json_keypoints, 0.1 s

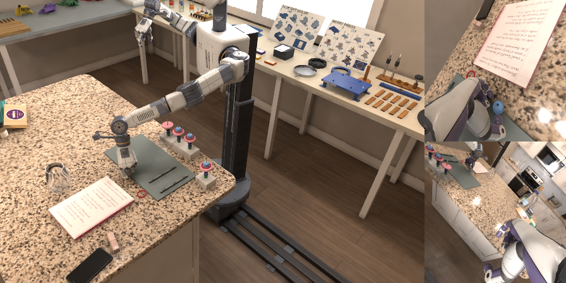R 329 -350 280, 0 0 -100, 86 50 0, 40, tips 15 9 117, 15 85 118, 6 43 74, -10 40 66, -21 39 60. L 710 342 19, -7 -27 -96, -18 -94 27, 23, tips 16 -20 106, 17 -73 107, 6 -44 74, -10 -40 66, -21 -39 60. Base. Camera 939 1485 1072, -40 -68 -62, -87 49 3
{"right": {"points": [328.8, -350.1, 400.1, 303.0, -365.4, 280.1, 355.2, -335.0, 280.2], "thumb": [15.3, 8.9, 117.0], "index": [15.3, 85.3, 117.5], "middle": [6.4, 43.4, 74.1], "ring": [-9.6, 40.2, 65.8], "little": [-21.4, 38.7, 59.8]}, "left": {"points": [717.8, 373.8, 134.6, 706.0, 321.6, 25.1, 713.8, 362.3, 13.3], "thumb": [16.0, -20.4, 106.2], "index": [16.6, -73.2, 107.3], "middle": [6.3, -43.6, 74.2], "ring": [-9.7, -40.4, 66.2], "little": [-21.4, -39.1, 60.0]}, "base": [0.0, 0.0, 0.000]}

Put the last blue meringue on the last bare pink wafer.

{"right": {"points": [329.5, -350.6, 399.9, 303.7, -365.7, 279.8, 355.8, -335.5, 279.9], "thumb": [15.2, 8.8, 117.0], "index": [15.4, 85.4, 117.6], "middle": [6.4, 43.4, 74.2], "little": [-21.4, 38.7, 59.7]}, "left": {"points": [718.1, 370.9, 122.8, 706.5, 322.1, 12.3, 713.1, 356.2, 2.4], "thumb": [17.0, -25.4, 106.2], "index": [16.6, -68.2, 107.3], "middle": [6.3, -43.7, 74.3], "ring": [-9.8, -40.4, 65.4], "little": [-21.0, -38.5, 59.5]}}
